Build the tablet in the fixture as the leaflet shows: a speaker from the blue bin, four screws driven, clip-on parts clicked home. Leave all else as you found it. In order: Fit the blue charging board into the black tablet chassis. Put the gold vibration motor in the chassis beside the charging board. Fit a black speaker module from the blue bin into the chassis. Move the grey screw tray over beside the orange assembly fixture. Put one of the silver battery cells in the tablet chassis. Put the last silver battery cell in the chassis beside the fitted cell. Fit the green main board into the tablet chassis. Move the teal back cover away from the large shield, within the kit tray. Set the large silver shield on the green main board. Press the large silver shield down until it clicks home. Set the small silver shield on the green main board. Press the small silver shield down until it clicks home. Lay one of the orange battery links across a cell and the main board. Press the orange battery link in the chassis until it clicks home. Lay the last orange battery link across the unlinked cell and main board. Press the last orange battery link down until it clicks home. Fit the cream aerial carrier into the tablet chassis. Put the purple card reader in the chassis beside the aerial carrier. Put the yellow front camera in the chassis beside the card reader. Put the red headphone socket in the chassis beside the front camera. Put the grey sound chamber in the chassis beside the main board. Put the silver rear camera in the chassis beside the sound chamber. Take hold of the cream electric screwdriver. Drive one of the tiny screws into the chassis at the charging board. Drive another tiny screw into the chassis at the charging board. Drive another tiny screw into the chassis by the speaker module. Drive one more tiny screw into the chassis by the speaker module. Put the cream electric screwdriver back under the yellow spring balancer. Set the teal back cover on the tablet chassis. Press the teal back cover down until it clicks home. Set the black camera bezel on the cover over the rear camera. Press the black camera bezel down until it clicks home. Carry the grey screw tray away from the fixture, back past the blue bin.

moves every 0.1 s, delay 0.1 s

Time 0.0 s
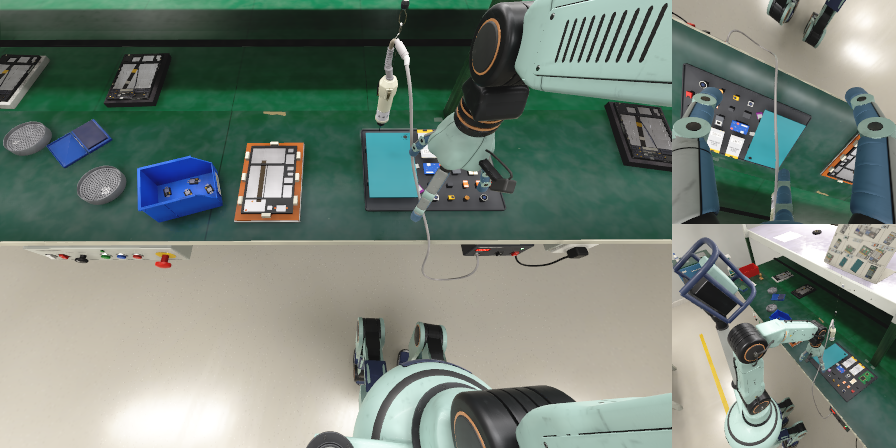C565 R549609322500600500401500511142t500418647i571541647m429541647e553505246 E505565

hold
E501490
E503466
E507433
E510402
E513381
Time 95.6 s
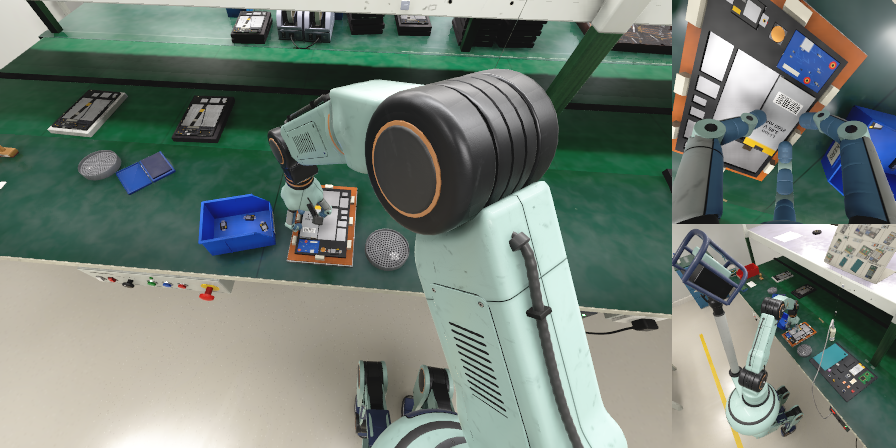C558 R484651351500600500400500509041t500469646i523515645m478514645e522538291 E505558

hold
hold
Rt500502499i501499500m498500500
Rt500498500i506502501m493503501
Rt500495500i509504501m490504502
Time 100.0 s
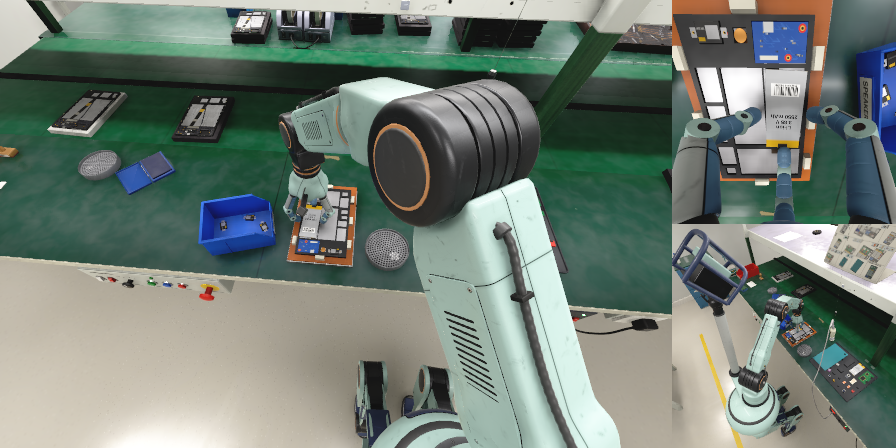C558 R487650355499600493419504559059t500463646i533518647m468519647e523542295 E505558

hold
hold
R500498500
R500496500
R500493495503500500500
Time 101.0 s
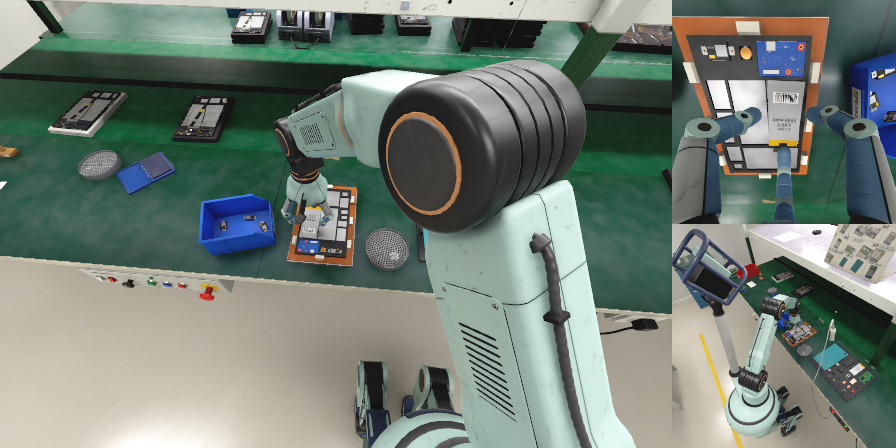C558 R487647351500600500419500559059t500463646i533518647m468519647e524536290 E505558

hold
hold
hold
R499501506501487502500
R499502513502473504500
R499503516502468504500
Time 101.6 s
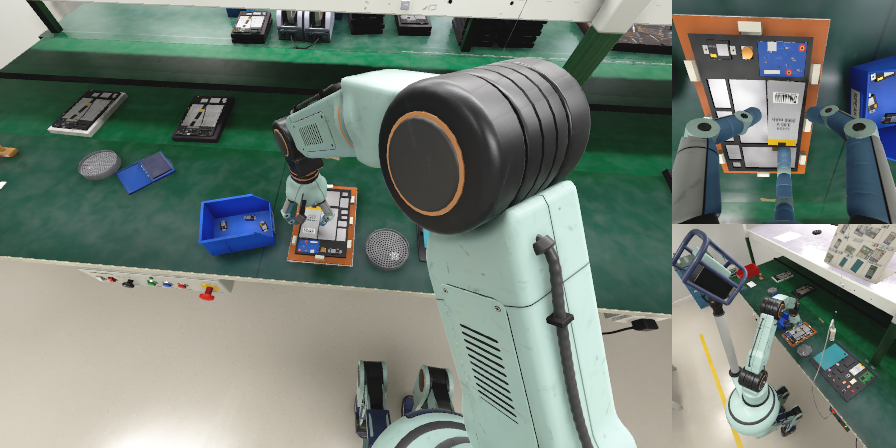C558 R486646352499600500415499553059t500463646i533518647m468519647e525536290 E505558

R498504515502470504500
R498506510501480503500
R499507505501489502500
R500507502
R500504501
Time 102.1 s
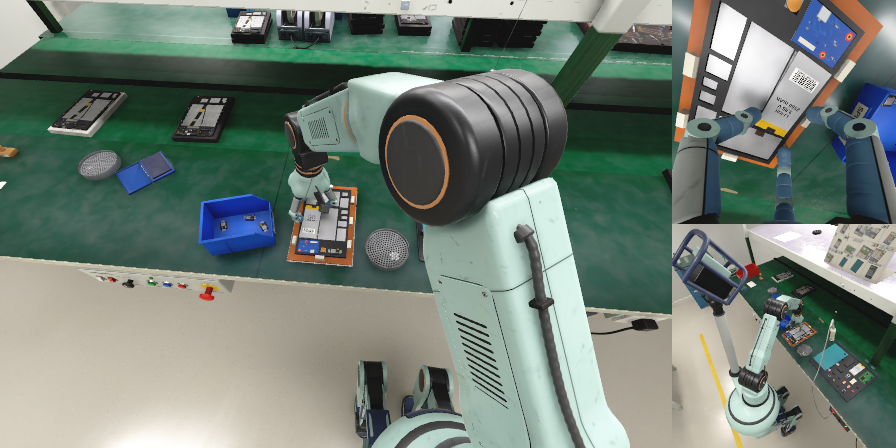C558 R486649358493600501401493511059t500463646i533518647m468519647e525539294 E505558

R500502500
hold
R499500500
hold
R498500500
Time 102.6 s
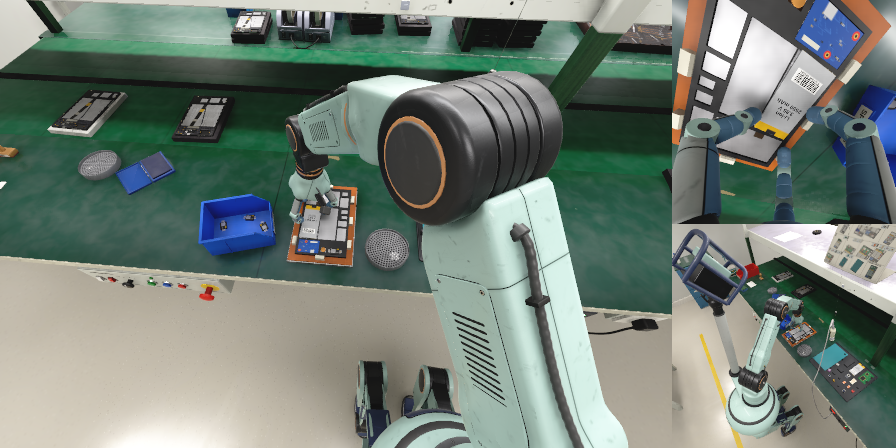C558 R486650358492600501401492511059t500463646i533518647m468519647e525540294 E505558

hold
R498500500
hold
R498500500
hold
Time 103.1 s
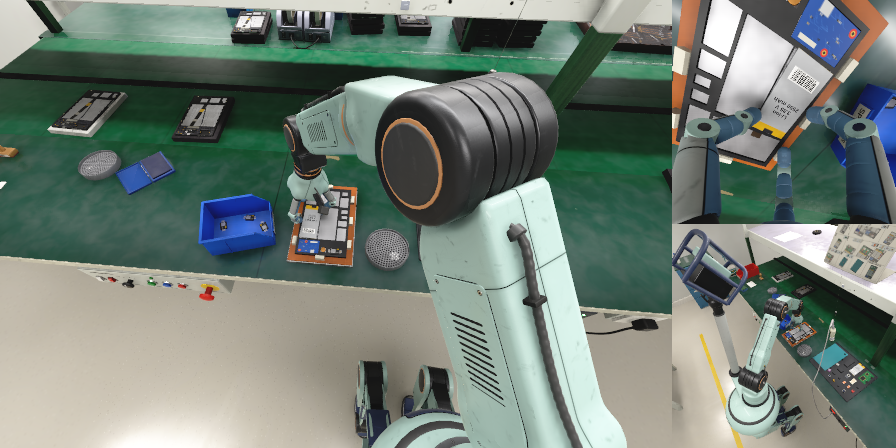C558 R485650358492600501401492511059t500463646i533518647m468519647e525540294 E505558

hold
hold
R500498500
R501496499
R504493490500500497500
R506491482499500494500
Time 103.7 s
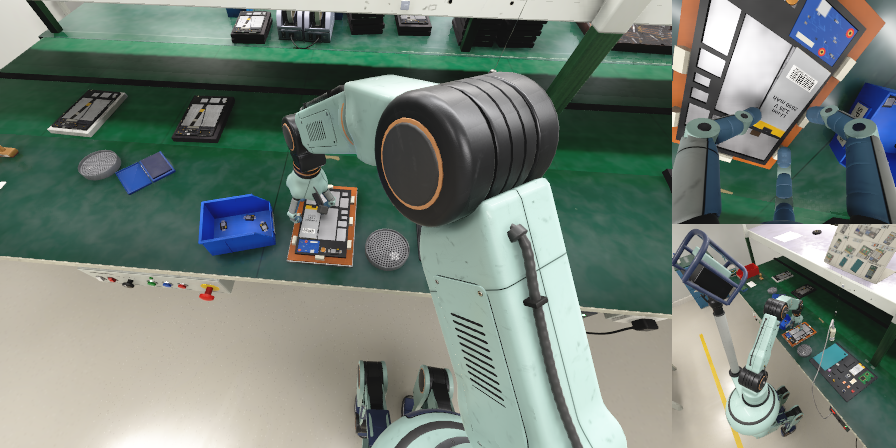C558 R485650358492600501401492511059t500462646i533518647m468519647e525540294 E505558

R505493481499500495500
R503495487499500496500
R502498494
R501499498
hold
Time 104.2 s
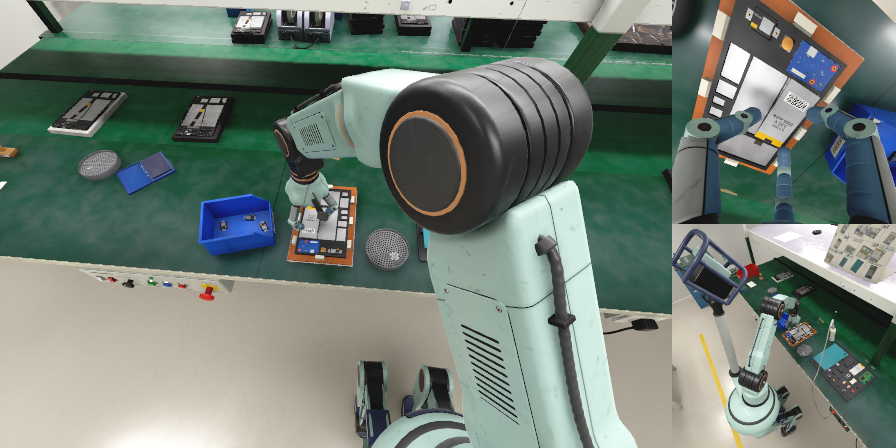C558 R487646351500600500401500511059t500462646i533518647m468519647e525535290 E505558

R500500500
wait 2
R500501497500486499500
R501501493499472499500
R501501492498467499500
R501501492498468498500i500501500
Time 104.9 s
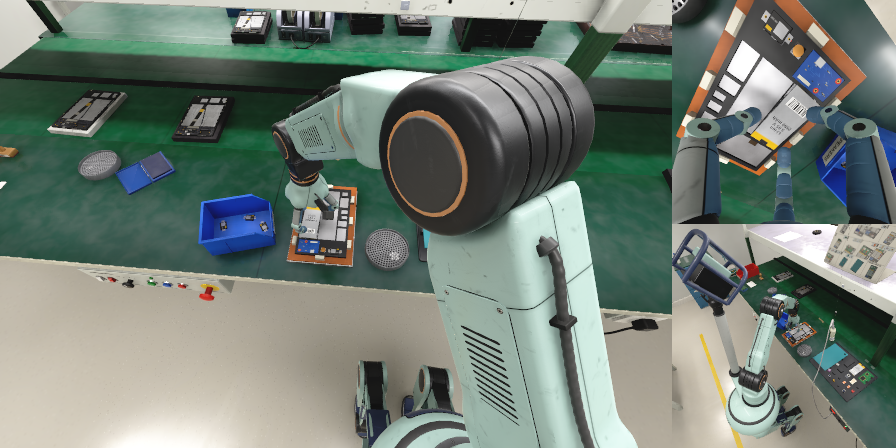C558 R487647349501600499401501490059t500462646i533518647m468519647e525535289 E505558

R500502492499467498500
R500502492499467498500
R501503491499467497500
R501503492499469497500
R500505495500478498500
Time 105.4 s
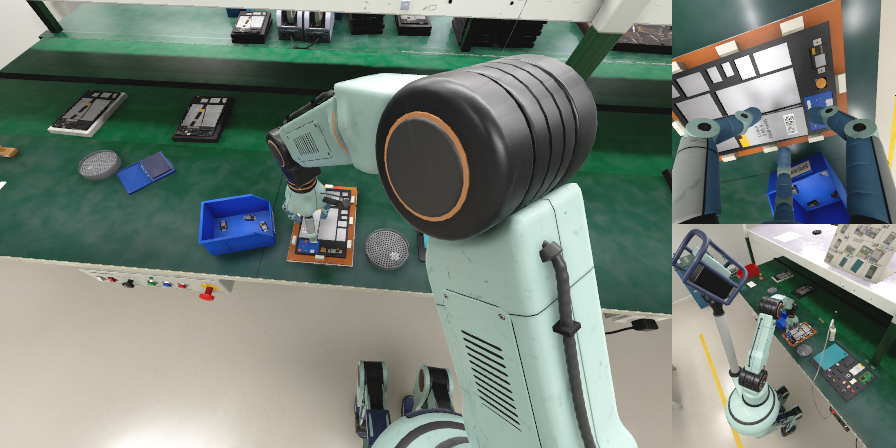C558 R488648345506600498425503434059t500462646i533519647m468519647e524534288 E505558

R500507497500489499500
R500506498500496500500
R500504500
R500502500
R500501500500500500500
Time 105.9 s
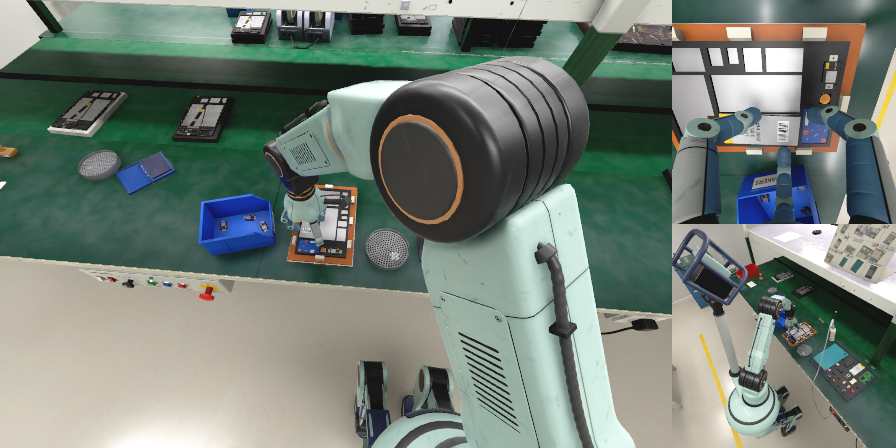C558 R488650343507600499441504419059t500462646i533519647m468519647e523534288 E505558

R501500500
R502500500
hold
R502500500
R502500500
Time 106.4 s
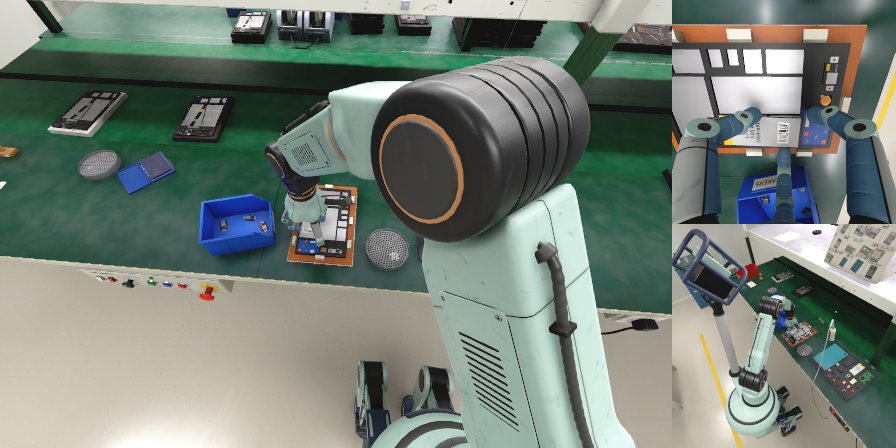C558 R488651343507600499441504419060t500462646i533519647m467520647e523534288 E505558

R502500499
R502500499m502498499
R502500500m503498499
hold
hold
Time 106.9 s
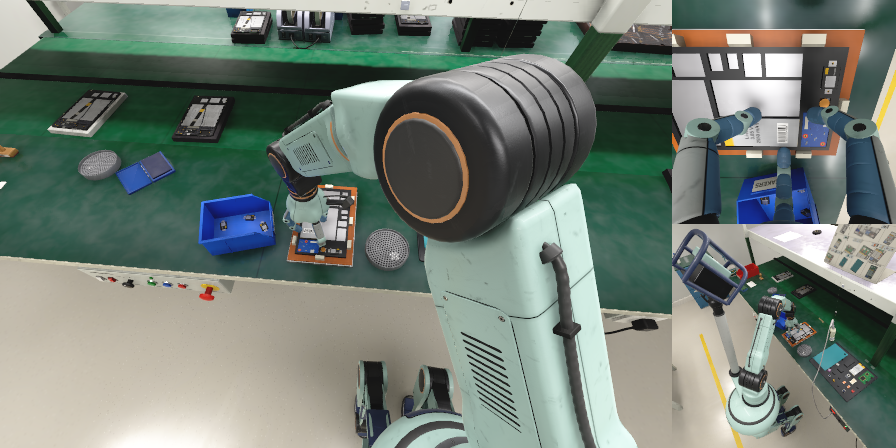C558 R489650343507600499441504419060t500462646i533519647m467519647e523534288 E505558

R500498500m500501500
R499496502
R496493510500500503500
R495492518500500506500m499500500
R495493519501500506500
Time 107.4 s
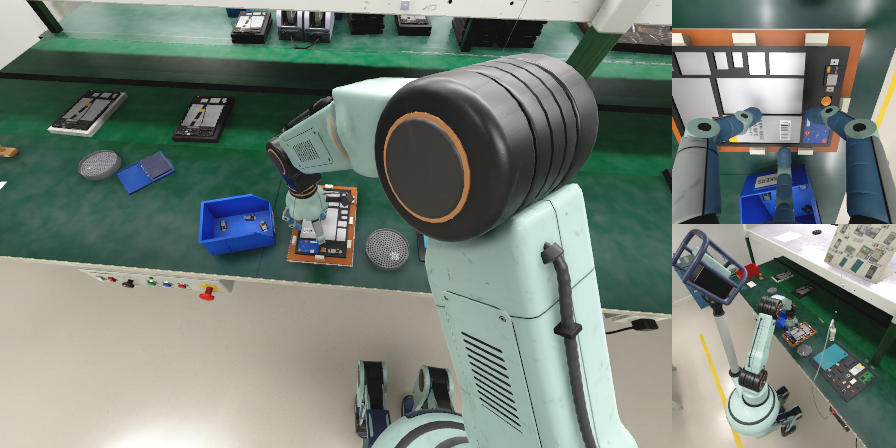C558 R488649345506600499441503419059t500462646i533519647m468519646e524534288 E505558

R496495514
R498497507500500502500
R499499502500500501500
hold
hold
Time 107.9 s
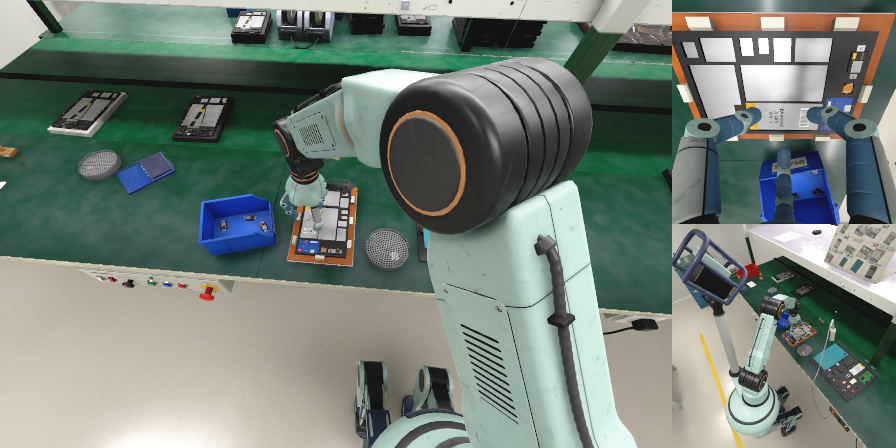C558 R487646351500600500441500419060t500462646i533519647m467519646e525535290 E505558

hold
R500501504499514501500t500499500
R499501508498528502500
R499501509498533502500
R498502508499532502500
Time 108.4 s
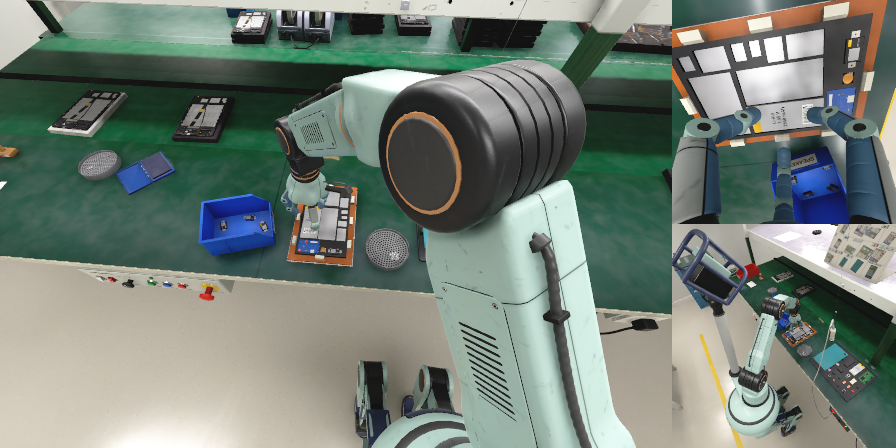C558 R486647352498600499426498433060t500462646i533519647m467519646e525536291 E505558

R498502508499533502500
R499501509499533502500
R499502508499532502500
R499503508500530503500
R499505506500522502500
